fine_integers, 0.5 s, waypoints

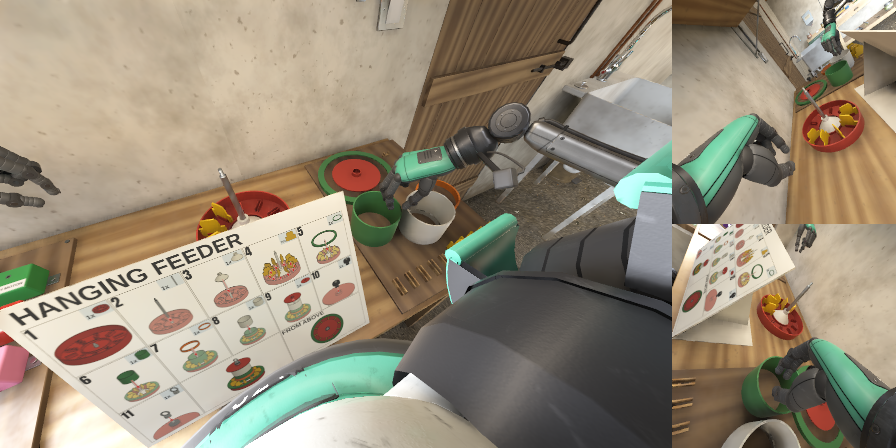R 295 -339 157, 7 7 -100, 62 78 9, 17, tips 15 31 125, 24 62 126, 6 62 126, -10 40 66, -22 39 59. L 558 230 240, 6 -34 -94, -16 93 -34, 5, tips 15 -33 125, 16 -61 126, 6 -44 75, -10 -40 66, -22 -39 60. Base. Head -31 50. Camera 88 -40 518, 50 -33 -80, -52 -85 3
29497,-33929,15743,10312,29233,1351,1668,1507,3075,12450,2386,6241,12556,631,6245,12562,-967,4026,6561,-2157,3918,5903,55759,23018,23990,-2687,30496,-5369,467,1459,-3281,12457,1558,-6123,12560,583,-4374,7460,-1002,-4012,6635,-2163,-3904,5986,0,0,0,-5487,8781

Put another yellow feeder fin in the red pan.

16304,-46176,10275,1226,31349,1621,1682,1511,3009,12448,2375,6275,12495,631,6307,12601,-966,4001,6515,-2138,3920,5910,55776,23025,23965,-2701,30517,-5341,442,1473,-3287,12445,1544,-6167,12564,572,-4363,7406,-984,-4031,6593,-2147,-3903,5988,8,9,0,-5484,8779
